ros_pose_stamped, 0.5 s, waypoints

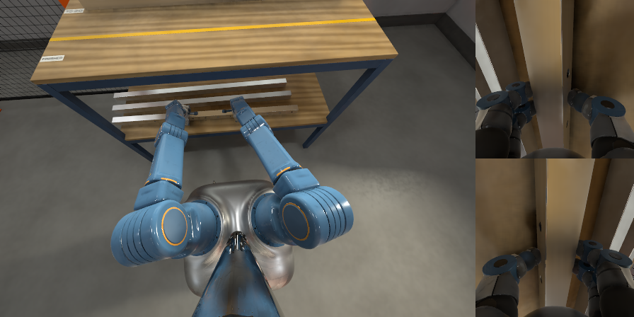R 689 -64 33, 44 -1 -90, 90 -1 44, 38, tips 0 -28 115, 15 32 116, -15 32 117. L 694 259 33, 44 -1 -90, -90 1 -44, 38, tips 0 27 115, 15 -34 117, -15 -34 117. Camera 37 -5 894, 36 -4 -93, -10 -100 0
right_pose: {position: {x: 0.6893, y: -0.0644, z: 0.0333}, orientation: {x: 0.694, y: 0.683, z: 0.158, w: 0.164}}
right_gripper: {position: 0.0380}
right_thumb: {thumb_x: 0.0000, thumb_y: -0.0283, thumb_z: 0.1146}
right_index: {index_x: 0.0154, index_y: 0.0323, index_z: 0.1164}
right_middle: {middle_x: -0.0150, middle_y: 0.0323, middle_z: 0.1165}
left_pose: {position: {x: 0.6937, y: 0.2591, z: 0.0330}, orientation: {x: -0.683, y: 0.694, z: -0.163, w: 0.158}}
left_gripper: {position: 0.0379}
left_thumb: {thumb_x: 0.0000, thumb_y: 0.0269, thumb_z: 0.1146}
left_index: {index_x: 0.0153, index_y: -0.0336, index_z: 0.1167}
left_middle: {middle_x: -0.0151, middle_y: -0.0336, middle_z: 0.1167}

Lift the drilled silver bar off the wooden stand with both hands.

right_pose: {position: {x: 0.6893, y: -0.0646, z: 0.0600}, orientation: {x: 0.694, y: 0.683, z: 0.159, w: 0.165}}
right_gripper: {position: 0.0201}
right_thumb: {thumb_x: 0.0000, thumb_y: -0.0094, thumb_z: 0.1048}
right_index: {index_x: 0.0153, index_y: 0.0150, index_z: 0.1099}
right_middle: {middle_x: -0.0150, middle_y: 0.0163, middle_z: 0.1114}
left_pose: {position: {x: 0.6942, y: 0.2599, z: 0.0597}, orientation: {x: -0.684, y: 0.693, z: -0.166, w: 0.159}}
left_gripper: {position: 0.0200}
left_thumb: {thumb_x: 0.0000, thumb_y: 0.0079, thumb_z: 0.1046}
left_index: {index_x: 0.0153, index_y: -0.0168, index_z: 0.1112}
left_middle: {middle_x: -0.0151, middle_y: -0.0168, middle_z: 0.1112}
